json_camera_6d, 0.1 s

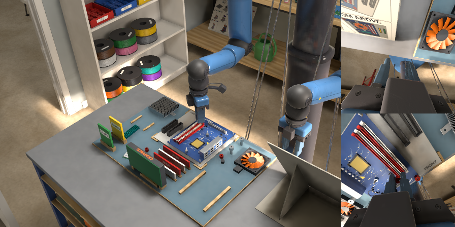R 114 18 1586, 8 77 63, -23 -60 77, 13. L 413 120 1396, 9 77 63, -71 -40 58, 38. Base. Camera 1088, -9 -77 -63
{"right": {"position": [0.114, 0.018, 1.586], "rotation": [-0.969, 0.208, -0.132, -0.233, -0.599, 0.766], "gripper": 0.013}, "left": {"position": [0.413, 0.120, 1.396], "rotation": [-0.701, 0.498, -0.511, -0.708, -0.397, 0.584], "gripper": 0.038}, "base": [0.000, 0.000, 0.000]}

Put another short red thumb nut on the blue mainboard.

{"right": {"position": [0.168, 0.031, 1.564], "rotation": [-0.992, 0.128, -0.016, -0.093, -0.617, 0.782], "gripper": 0.006}, "left": {"position": [0.413, 0.120, 1.396], "rotation": [-0.701, 0.498, -0.511, -0.708, -0.397, 0.584], "gripper": 0.038}, "base": [0.000, 0.000, 0.000]}
